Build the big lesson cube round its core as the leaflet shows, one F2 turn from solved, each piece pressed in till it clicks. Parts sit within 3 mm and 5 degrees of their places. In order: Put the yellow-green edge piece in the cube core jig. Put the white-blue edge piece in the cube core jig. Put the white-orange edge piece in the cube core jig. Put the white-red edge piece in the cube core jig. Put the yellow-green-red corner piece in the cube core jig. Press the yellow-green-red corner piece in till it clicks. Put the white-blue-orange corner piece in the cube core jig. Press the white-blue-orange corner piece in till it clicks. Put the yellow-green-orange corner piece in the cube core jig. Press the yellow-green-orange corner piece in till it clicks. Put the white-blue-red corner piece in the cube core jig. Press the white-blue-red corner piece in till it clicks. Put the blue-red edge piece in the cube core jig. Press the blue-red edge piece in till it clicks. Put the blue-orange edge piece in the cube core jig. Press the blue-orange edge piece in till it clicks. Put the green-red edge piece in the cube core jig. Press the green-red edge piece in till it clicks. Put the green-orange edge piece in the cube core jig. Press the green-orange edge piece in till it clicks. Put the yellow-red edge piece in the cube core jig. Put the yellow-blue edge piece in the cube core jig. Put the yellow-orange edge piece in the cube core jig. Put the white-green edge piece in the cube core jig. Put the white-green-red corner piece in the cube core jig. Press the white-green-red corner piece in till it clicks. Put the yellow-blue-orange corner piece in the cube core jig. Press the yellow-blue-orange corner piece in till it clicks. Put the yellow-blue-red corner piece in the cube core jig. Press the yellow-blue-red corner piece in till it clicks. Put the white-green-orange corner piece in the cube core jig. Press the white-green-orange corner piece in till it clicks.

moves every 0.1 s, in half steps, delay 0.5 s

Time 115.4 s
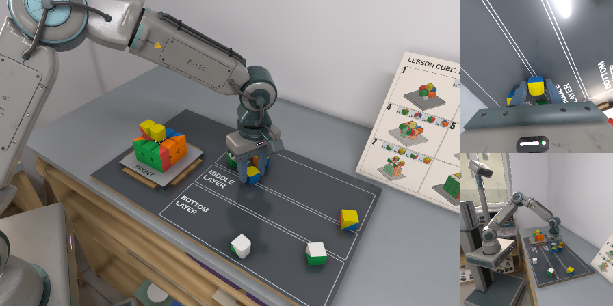C540 R513637391500600500414500449038e436539376

hold
hold
R499470499500496500500
R497438500500486500500
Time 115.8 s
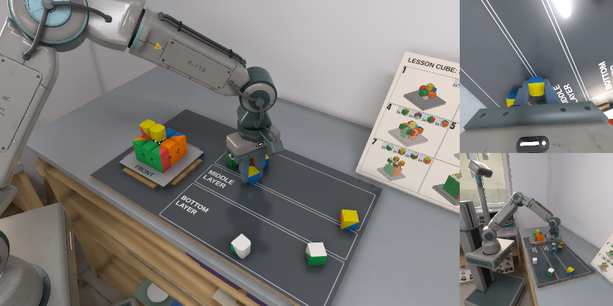C540 R513637391500600500414500449029e436539376

R484408509500454500500
R467400520500422500500
R442406535500406500500
R422426546499404501500
R408450557499404501500
R399468559499404501500e449470469
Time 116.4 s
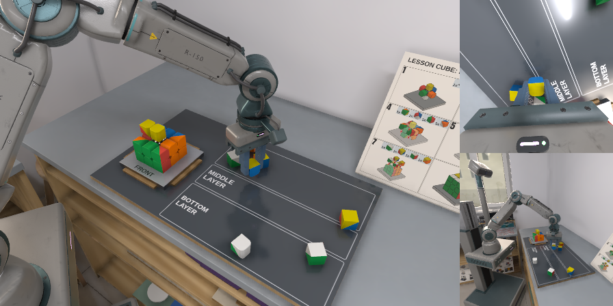C540 R513629391500600500418500442029e434536373

R394482559499404501500
R391494559500404500500
R397502551500404500500
R404508541500406500500
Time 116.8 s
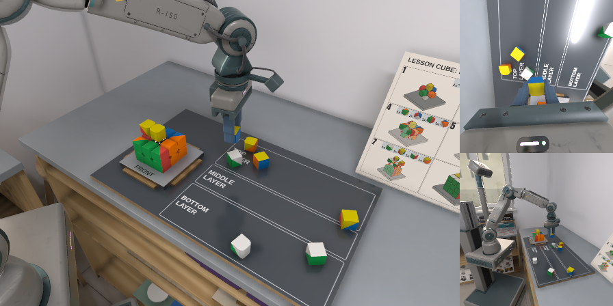C540 R499611399500600500473500404029e425525363

R429510523500422500500
R453508506500442500500
R479504498500468500500
hold
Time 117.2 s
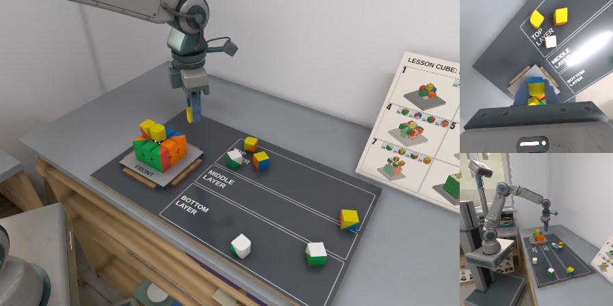C540 R476607411500600500543500410029e416520356

hold
hold
R499518493500500500500
R496536490
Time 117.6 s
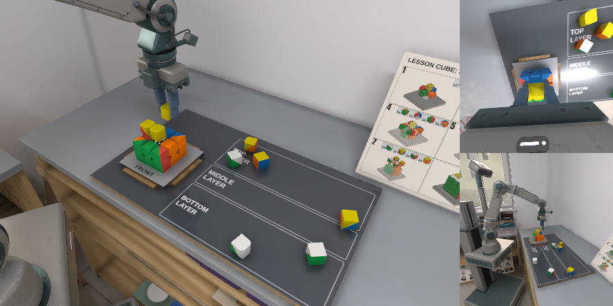C540 R463609415500600500583500444029e412517352

R496540490
R495532491
R497522494
R499516499
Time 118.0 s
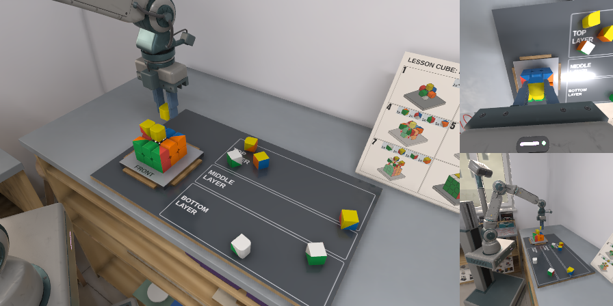C540 R463609415500600500583500445029e412517351

R499516499
R500518497
hold
hold
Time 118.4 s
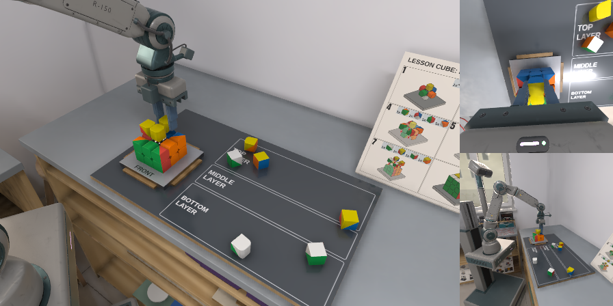C540 R462617413500600500584500445029e412517352

R500506497
R500496497
R500494497
R500492497
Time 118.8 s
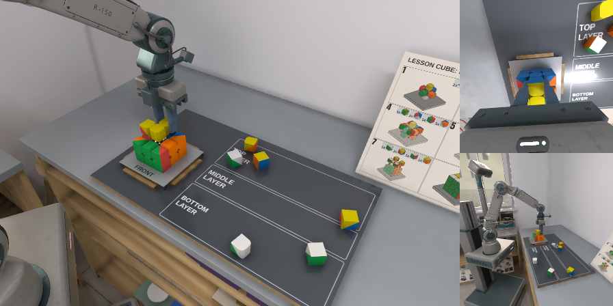C540 R462618413500600501584500445028e413518353

hold
hold
R500492497500500500510
hold
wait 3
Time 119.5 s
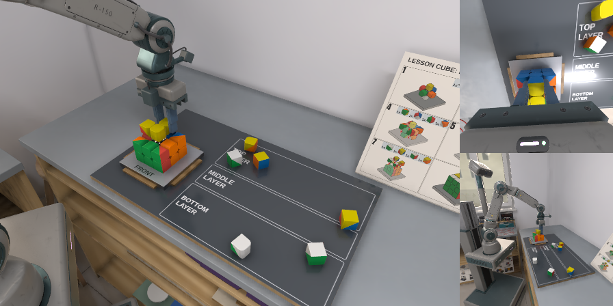C540 R462618413500600500584500445028e412518353

hold
R501480501
R507462504500508500500
R538462514500534500500e502508520
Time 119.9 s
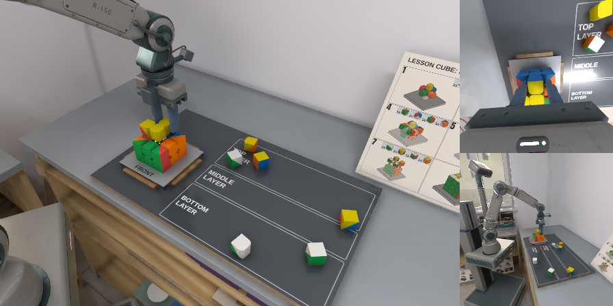C540 R462617413500600500584500445038e412517352

R574480523499560501500
R603504524501574501500
R618518515501578501500
R623530508500576500500
